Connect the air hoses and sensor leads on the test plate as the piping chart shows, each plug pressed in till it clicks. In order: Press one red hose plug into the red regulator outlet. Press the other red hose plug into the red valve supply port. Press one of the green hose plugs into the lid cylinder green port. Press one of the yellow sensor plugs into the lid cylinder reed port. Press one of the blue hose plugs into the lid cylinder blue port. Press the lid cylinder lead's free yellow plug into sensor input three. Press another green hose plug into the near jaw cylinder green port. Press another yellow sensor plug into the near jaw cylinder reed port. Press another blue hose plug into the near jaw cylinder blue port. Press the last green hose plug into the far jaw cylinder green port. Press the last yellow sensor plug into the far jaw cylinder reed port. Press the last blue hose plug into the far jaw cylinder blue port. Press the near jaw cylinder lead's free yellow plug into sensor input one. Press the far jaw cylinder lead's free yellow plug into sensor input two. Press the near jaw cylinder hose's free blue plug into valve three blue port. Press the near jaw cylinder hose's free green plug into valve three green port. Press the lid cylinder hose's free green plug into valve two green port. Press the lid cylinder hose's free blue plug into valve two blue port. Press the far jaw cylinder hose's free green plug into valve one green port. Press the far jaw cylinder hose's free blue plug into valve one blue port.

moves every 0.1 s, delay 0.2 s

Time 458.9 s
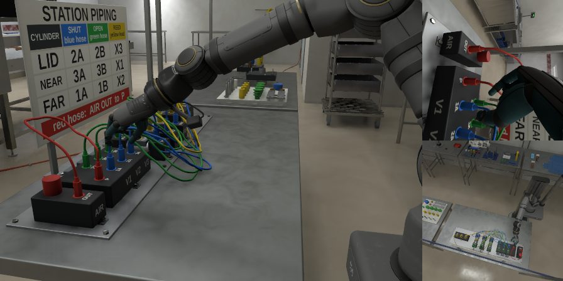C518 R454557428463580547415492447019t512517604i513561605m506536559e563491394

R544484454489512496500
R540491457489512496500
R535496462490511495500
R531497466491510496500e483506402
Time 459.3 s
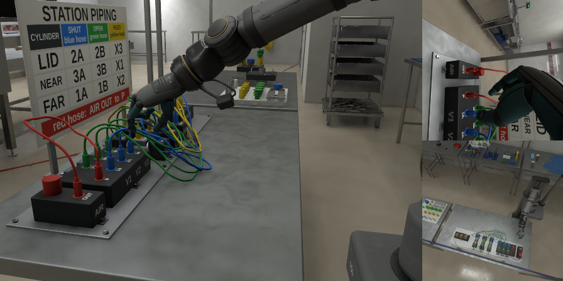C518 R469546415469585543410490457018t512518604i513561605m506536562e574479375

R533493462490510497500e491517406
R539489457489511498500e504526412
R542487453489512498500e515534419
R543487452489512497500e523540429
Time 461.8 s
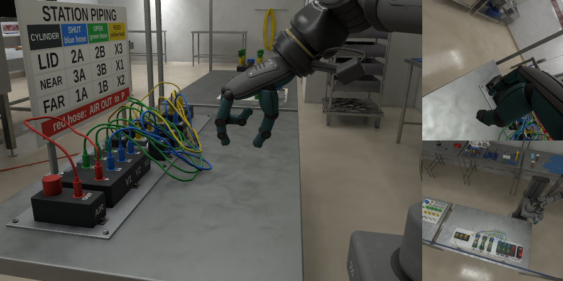C518 R510537371492598518400492498018t512518604i513561605m506536562e582505302

hold
hold
hold
hold
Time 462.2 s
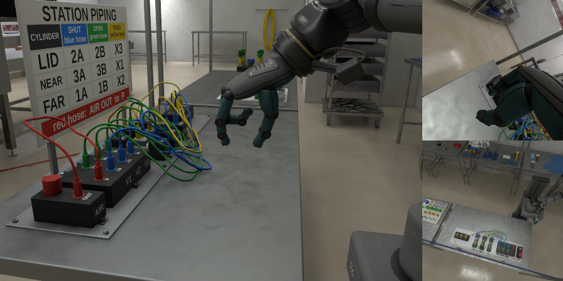C518 R510537371492598518400492498018t512518604i513561605m506536562e583505302

done
